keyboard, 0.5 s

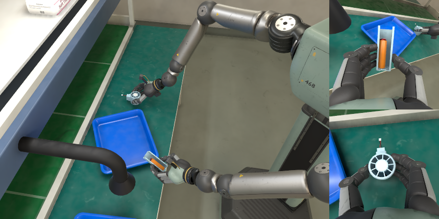R -147 1047 1072, -75 65 13, 17 0 99, 48, tips 0 -37 144, 23 23 146, 0 29 146, -23 27 146. L -11 944 584, -68 48 56, 52 -22 83, 27, tips 0 23 145, 23 -22 147, 0 -21 147, -23 -21 147. Camera 1081, 0 73 68, 100 -1 0

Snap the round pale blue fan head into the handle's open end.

R> d3 r45 s28 k11 e9 l4 x15 L> d1 s2 e1 x15
